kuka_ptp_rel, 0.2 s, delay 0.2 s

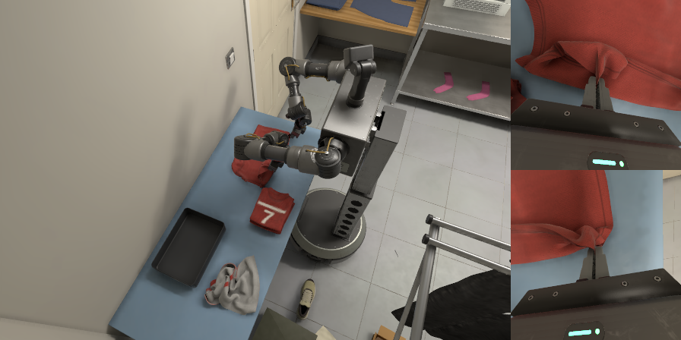R joints 78 10 -131 126 -69 -50 25, 354 -160 34, 30 0 -95, 3 -100 2, 2. L joints 79 4 -127 116 -67 -42 23, 385 99 33, 30 0 -95, 0 -100 0, 3. Torso joints 846. Base. Camera -3 959 1573, 26 -45 -85, -91 -41 -6

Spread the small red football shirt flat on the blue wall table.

R: PTP_REL {A1 0.73, A2 1.49, A3 0.61, A4 1.09, A5 1.22, A6 1.41, A7 -6.09}
R: GRIP(0.0)
L: PTP_REL {A1 1.26, A2 -0.17, A3 0.74, A4 1.97, A5 -1.19, A6 1.62, A7 1.94}
L: GRIP(4.5)
